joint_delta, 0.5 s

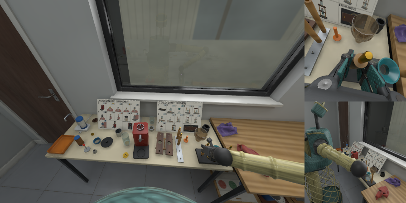R joints 93 61 54 133 24 57 90, 617 -234 114, 60 9 -79, 15 -99 0, 21. Torso joints 737. Base. Camera 134 24 839, 76 23 -60, 29 -96 0

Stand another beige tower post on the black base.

R486494498491484496510490 B500500500
